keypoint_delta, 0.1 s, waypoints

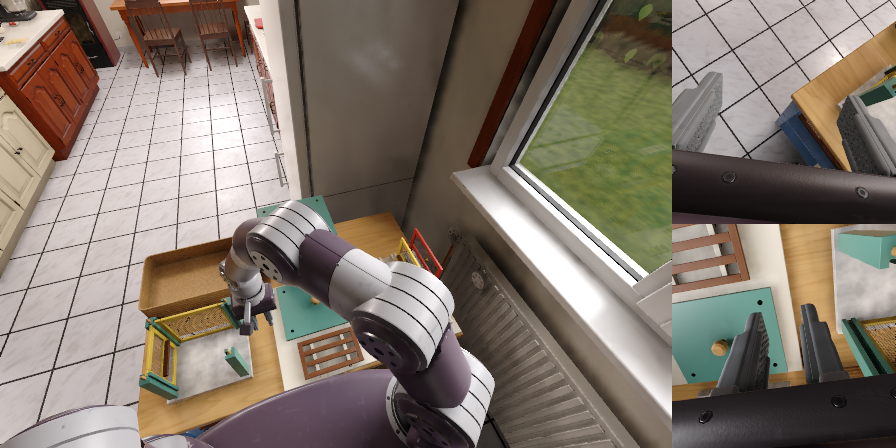R -190 743 313, 4 100 -9, -95 2 -31, 28. L -474 650 -23, -61 73 31, 45 0 89, 94. Base. Camera 1771, 0 75 66, 100 0 0

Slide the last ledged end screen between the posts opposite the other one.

R516501510500500492497500502 L498501499502499500500499501 B500499500
